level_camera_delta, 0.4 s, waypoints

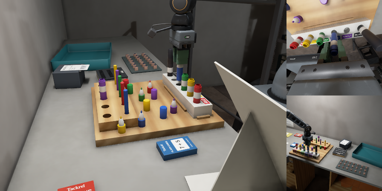R 125 229 792, 0 100 0, -23 0 97, 21. Base. Camera 386, -1 42 91, 100 2 0

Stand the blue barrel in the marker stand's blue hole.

R500515500500500500479 B500500500
